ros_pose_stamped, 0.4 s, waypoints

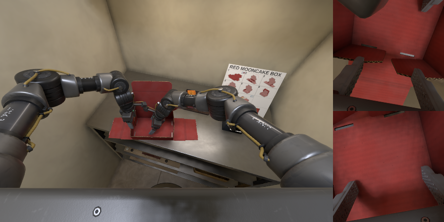R 525 94 868, 2 42 -91, 100 -3 0, 96. L 518 199 937, -2 0 -100, -100 2 2, 73. Base. Head 0 54. Camera 119 -1 1592, 58 0 -81, 0 -100 0
right_pose: {position: {x: 0.5253, y: 0.0937, z: 0.8676}, orientation: {x: -0.703, y: -0.679, z: -0.154, w: 0.148}}
right_gripper: {position: 0.0964}
left_pose: {position: {x: 0.5178, y: 0.1986, z: 0.9370}, orientation: {x: 0.699, y: -0.715, z: -0.008, w: 0.005}}
left_gripper: {position: 0.0732}
base: {forward: 0.0000, left: 0.0000, turn_left: 0.000}
head: {pan: -0.001, tilt: 0.950}

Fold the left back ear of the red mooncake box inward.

right_pose: {position: {x: 0.5216, y: 0.0920, z: 0.8536}, orientation: {x: -0.705, y: -0.678, z: -0.144, w: 0.147}}
left_pose: {position: {x: 0.5198, y: 0.1925, z: 0.9209}, orientation: {x: 0.699, y: -0.715, z: 0.001, w: 0.003}}
left_gripper: {position: 0.0598}
head: {pan: 0.002, tilt: 0.949}
